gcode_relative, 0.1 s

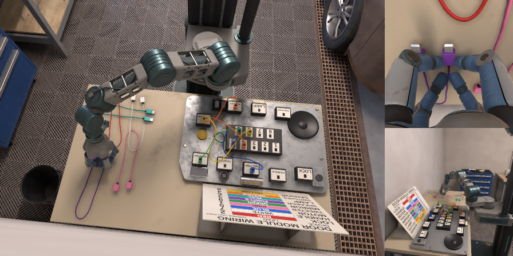R 596 -369 23, 34 -2 -94, 70 67 24, 19, tips 0 -23 156, 23 0 156, 0 14 153, -14 0 153. Base. Camera 830 6 1074, -38 -3 -93, -11 99 1

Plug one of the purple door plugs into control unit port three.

G91 G1 X-0.4 Y2.9 Z0.0 A0.0 B0.0 C3.3 S15.1
M100 (thumb) 0.0 -1.8 0.0
M100 (index) 1.9 0.0 0.9
M100 (middle) 0.0 2.7 0.5
M100 (ring) -2.8 0.0 0.5
